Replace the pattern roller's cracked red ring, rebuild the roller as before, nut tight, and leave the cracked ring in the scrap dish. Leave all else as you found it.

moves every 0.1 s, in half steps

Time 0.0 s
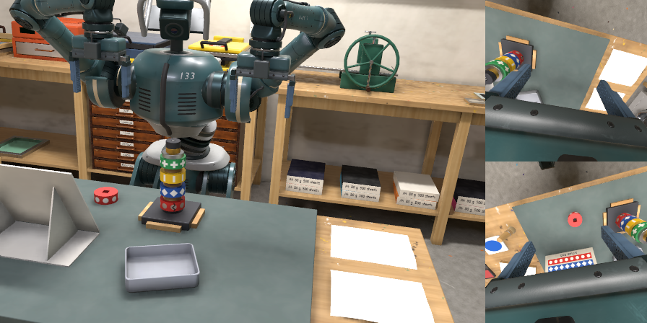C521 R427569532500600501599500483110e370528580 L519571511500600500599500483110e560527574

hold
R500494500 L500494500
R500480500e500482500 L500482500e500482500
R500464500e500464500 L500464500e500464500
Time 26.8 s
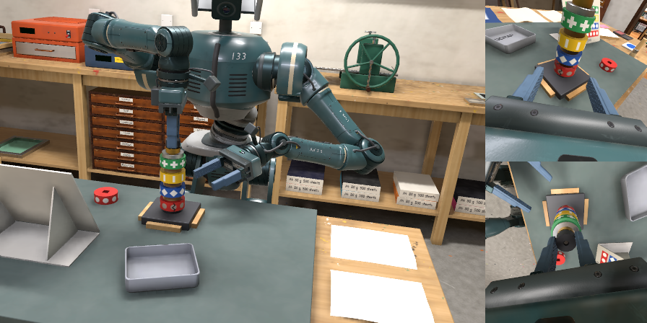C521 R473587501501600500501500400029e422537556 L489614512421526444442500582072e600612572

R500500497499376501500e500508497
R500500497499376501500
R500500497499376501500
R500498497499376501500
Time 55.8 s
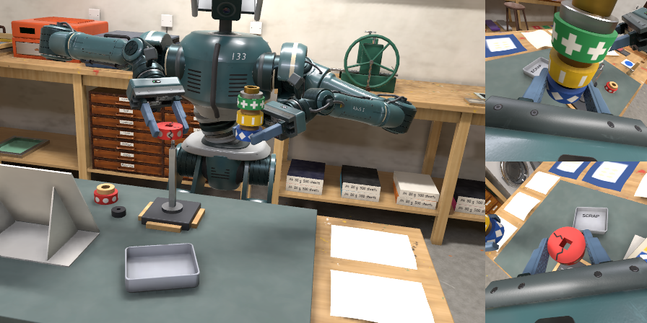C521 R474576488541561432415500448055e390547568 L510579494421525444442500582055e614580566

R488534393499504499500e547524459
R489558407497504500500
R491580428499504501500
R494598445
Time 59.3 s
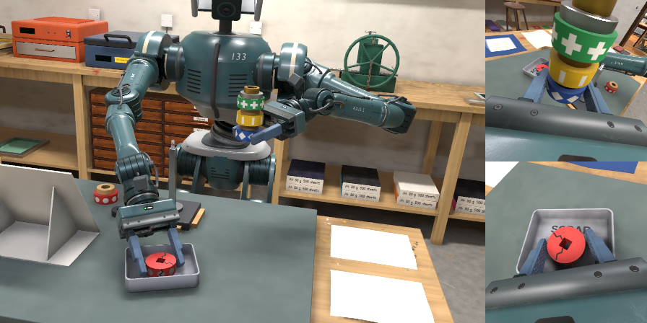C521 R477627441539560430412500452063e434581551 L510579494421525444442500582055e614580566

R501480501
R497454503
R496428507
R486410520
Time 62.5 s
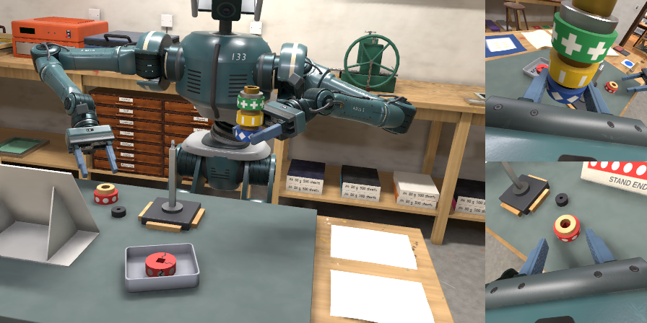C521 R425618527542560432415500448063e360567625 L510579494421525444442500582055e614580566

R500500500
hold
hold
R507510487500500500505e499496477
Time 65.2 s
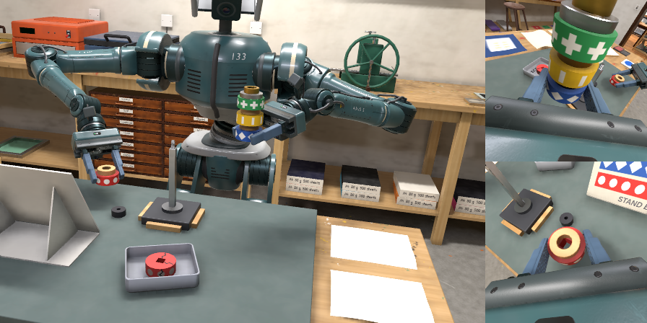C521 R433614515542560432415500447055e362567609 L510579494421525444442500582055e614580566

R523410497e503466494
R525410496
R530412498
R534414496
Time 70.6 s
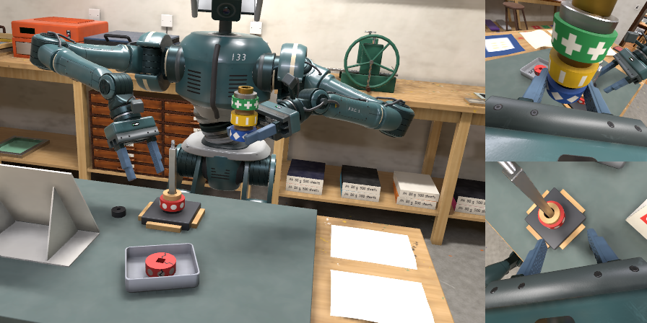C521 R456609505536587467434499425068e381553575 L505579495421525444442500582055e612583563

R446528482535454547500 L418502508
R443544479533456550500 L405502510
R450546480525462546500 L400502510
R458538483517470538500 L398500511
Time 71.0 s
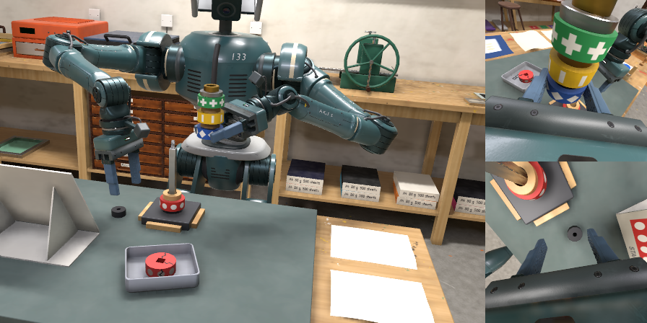C521 R446616501510599496461500408068e395552563 L486580496421526445443500582055e596591550

R473522491508482524500 L410500511e411536460
L425502509
L451506506
R500500500 L475508504
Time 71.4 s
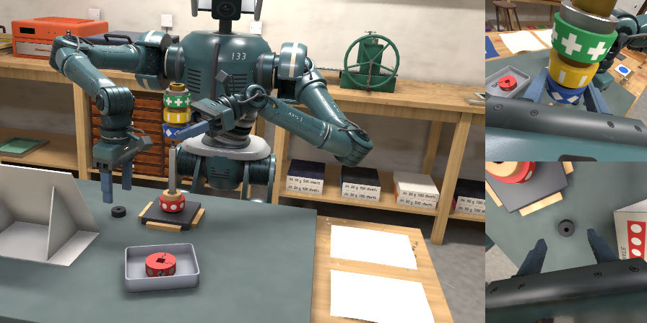C521 R442619500500600500469500405068e399552561 L470581498421526445443500582055e580597543

L490506502
hold
hold
hold
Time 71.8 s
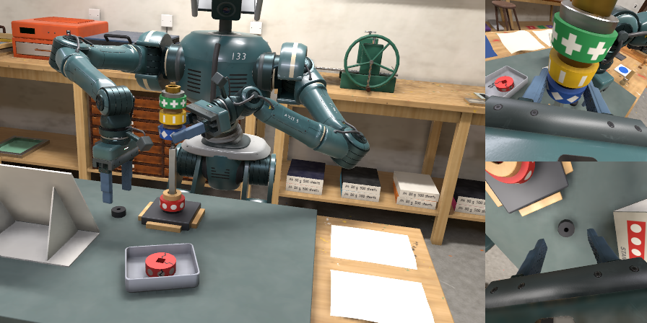C521 R442619500500600500469500405068e398552561 L468582498421526445443500582055e579598543

R501516499500500500476 L503510500
R501534499 L501522501501498501500
R501544501 L500530500
R501542501 L499530499
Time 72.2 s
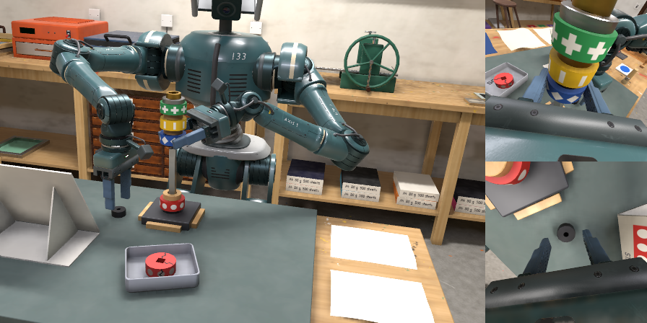C521 R442625500500600500469500405049e399555560 L469586498421526444442499582055e580600545

R501534501 L500532500
R500526500 L500536500
R499514499 L500542500
L500550500
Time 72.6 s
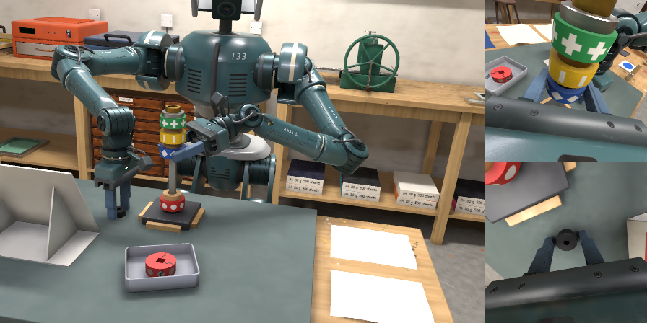C521 R443630500500600500469500405044e399558560 L469594498421526444442499582055e581604547

L501554501
L501554501e502530524
L500554500e499530524
L500554500e499528521
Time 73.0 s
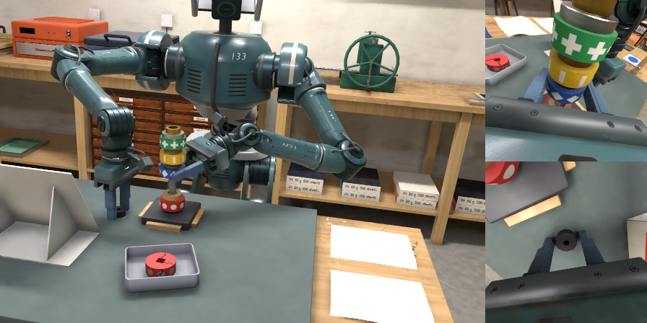C521 R442630500500600500469500405044e399558560 L469606498421526444442499582055e581610552

L501548499e499522518
L501542499
L500528500
L500518500
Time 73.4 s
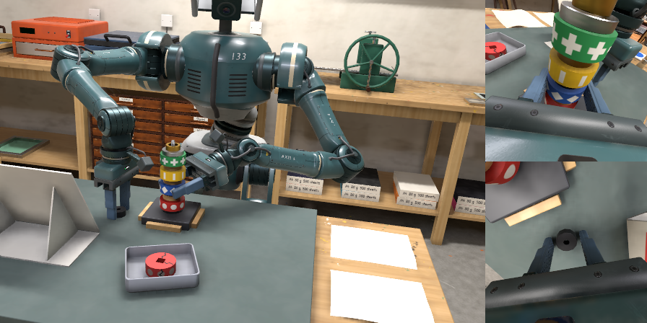C521 R442630500500600500469500405044e399558560 L469615498421526444442500582055e581614556

L500508500
hold
hold
R501500501500500500460 L500502500500500500515
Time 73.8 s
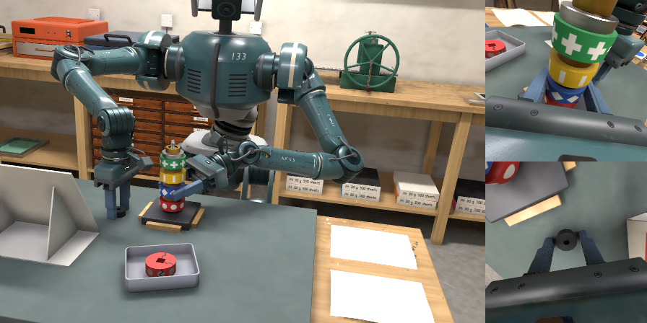C521 R442630500500600500469500405043e399558560 L469616498421525444442499582055e581614556

R501500501500500500460
R500500500500500500461
hold
hold
hold
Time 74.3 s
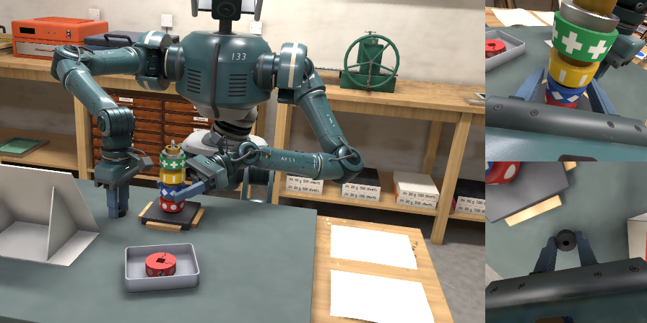C521 R443630500500600500469500405031e399558560 L469616498421525444442500582070e581614556

R500492500 L507500504
R500476500 L520500514
R503448500500492500500 L542498526
R504418498500480500500 L565496539
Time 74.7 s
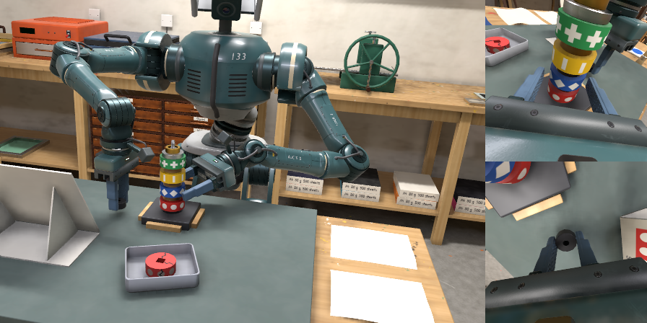C521 R443623500500600500473500404031e399556560 L475616502421526444442500582070e586613559

R510398498501456501500 L585488541
R520386497501426501500 L599476535
R527384495500402500500 L603466528
R527386495500394500500e527452498 L603464525499500499500
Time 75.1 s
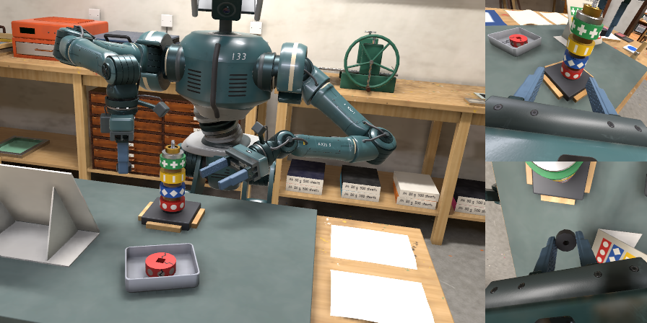C521 R447599499500600500529500404031e401547560 L495611510421526444442499582070e605603568

R528392496500390500500 L588468520
R535402495501390501500 L561476514
R548424493501390501500 L534486505
R563452491501390501500 L514494500
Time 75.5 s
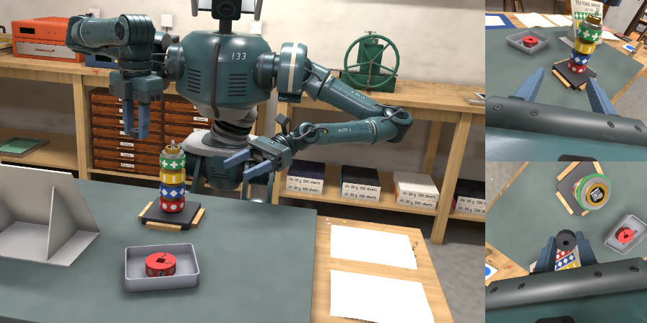C521 R456581498500600501588500453031e410539559 L507606512421526444442500582070e617589576

R576478489500390500500
R585498489500392500500 L500500500
R579508489500406500500
R558508491499432501500
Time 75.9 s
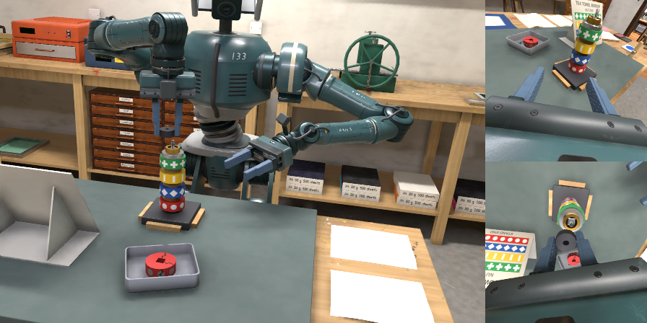C521 R471580497500600501599500517031e424540554 L507606512421526444442500582070e617589577

R531504496499462499500
R511502500499484499500
R501502499500496500500
hold
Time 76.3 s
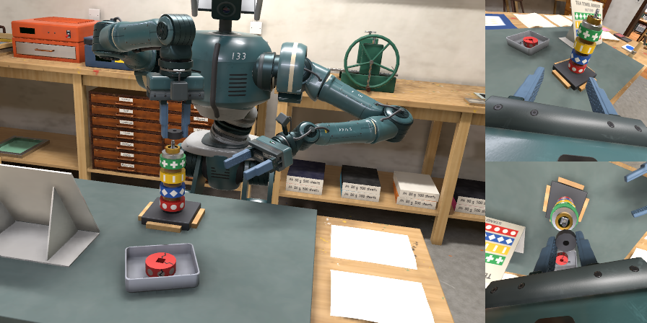C521 R475581496500600500594500534031e427541553 L507606512421526444442500582070e617589577

hold
hold
R496502510
R493504519
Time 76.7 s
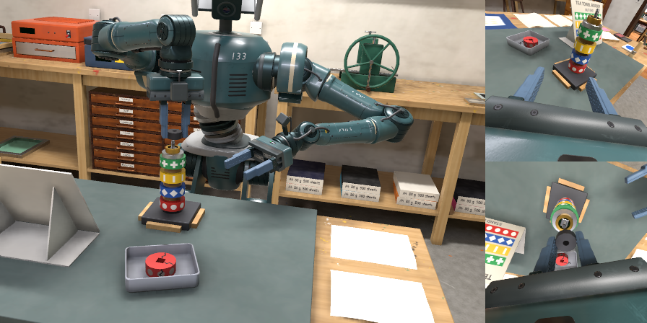C521 R474581497500600500594500534031e427541554 L507606512421526444442500582070e617589577

R494508521
R495512520
R497514511
R499512504
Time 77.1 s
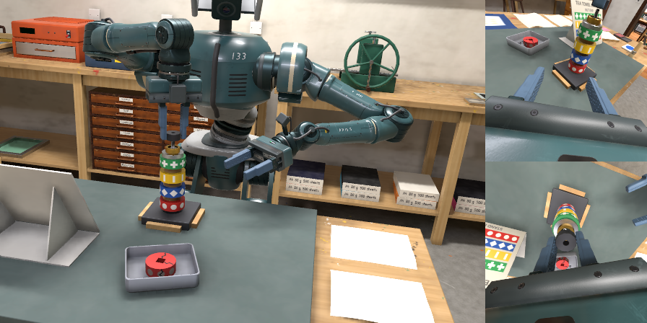C521 R473583501500600500594500534031e422541554 L507606512421526444442500582070e617589577

R500512500
R500510500
hold
hold
hold
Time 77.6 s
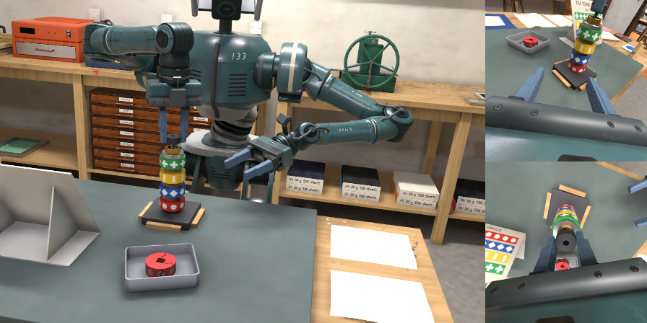C521 R473585501500600500594500534031e421542554 L507606512421526444442500582070e617589577

R500506500
R499510499500504500500
R499508499500526500500
R500502500499552499500e501488501
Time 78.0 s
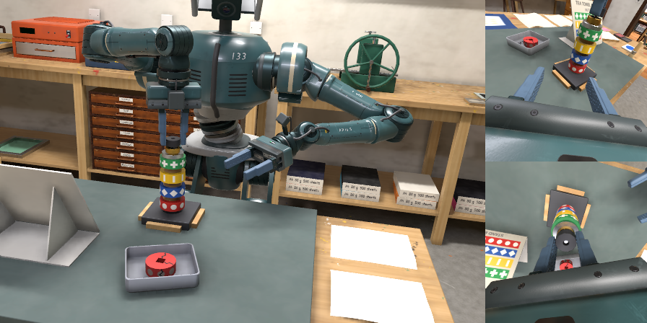C521 R473586501500600500598500522031e421543554 L507606512421526444442500582070e617589577

R500500500500584500500
R500500500500608500500
R500502500499620499500
R501502499499622499500
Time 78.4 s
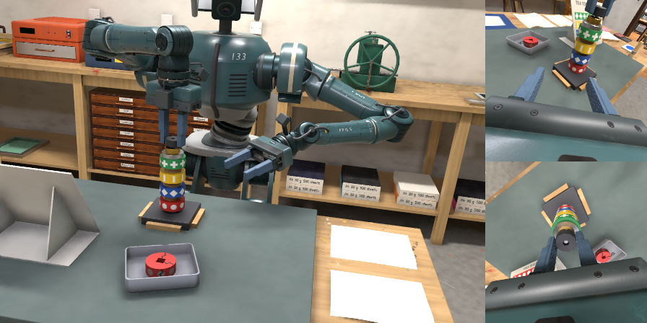C521 R473586501500600500585500448031e421540555 L507606512421526444442500582070e617589577

R501502499499620499500
R501502499499622499500
R501502499499622499500e502486504
R501502499499622499500
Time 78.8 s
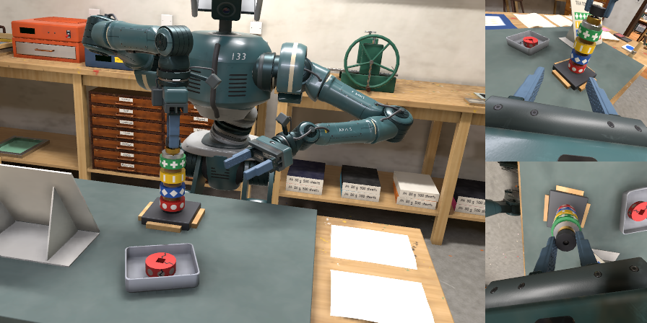C521 R473586501500600501525501403031e422538555 L507606512421526444442500582070e617589577

R501502499497622500500
R500502497497622500500
R500502497497622500500e506480505
R500502497497622500500
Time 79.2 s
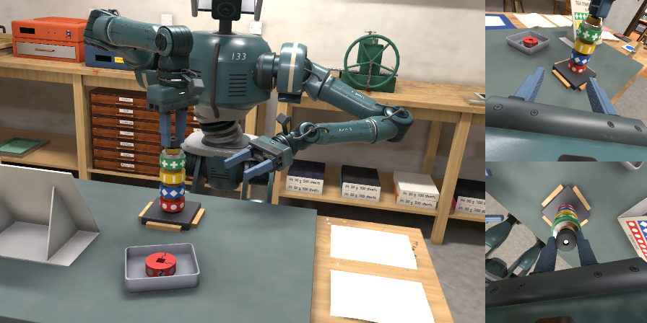C521 R473586501500600501432501427031e422535556 L507606512421526444442500582070e617589577

R500502497497620500500
R500502497499620501500
R500502497499622501500
R500502497499624501500
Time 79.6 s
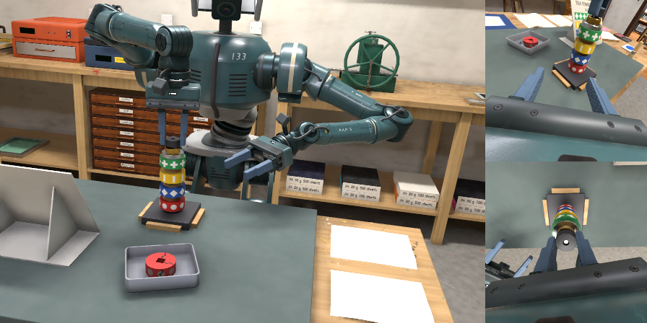C521 R473586501500600501400500506031e423532557 L507606512421526444442500582070e617589577

R500502497499622501500e512478508
R499502499499622501500
R499502499499622501500
R499502499499622501500
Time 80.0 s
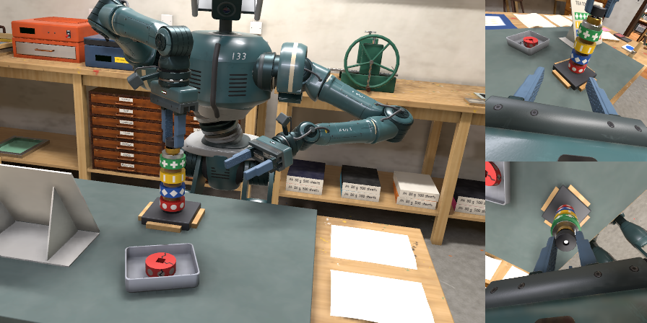C521 R473586501500600500433500574031e425528559 L507606512421526444442500582070e617589577

R499502499500624500500
R499502499500622500500e517478511
R497502500499622501500
R499502501500614500500
